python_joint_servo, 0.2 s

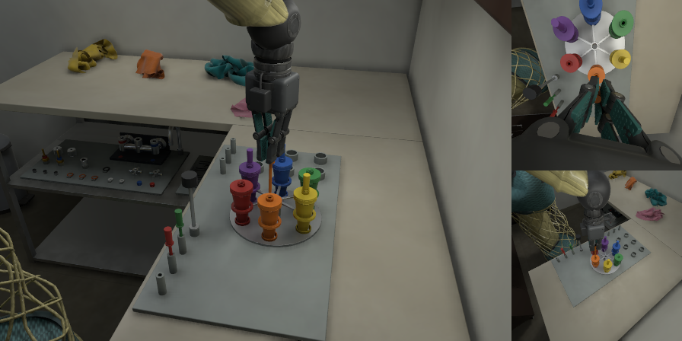R joints 144 38 16 104 -52 -55 -6, 720 -387 227, 0 0 -100, 53 -85 0, 6. Torso joints 654. Camera 392 -1030 627, 36 77 -53, 91 -42 0
arm.servo_j([2.510, 0.671, 0.276, 1.817, -0.907, -0.966, -0.107])
arm.gripper.move(0.006)
torso.move(0.654)

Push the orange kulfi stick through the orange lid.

arm.servo_j([2.499, 0.668, 0.274, 1.817, -0.910, -0.954, -0.105])
arm.gripper.move(0.000)
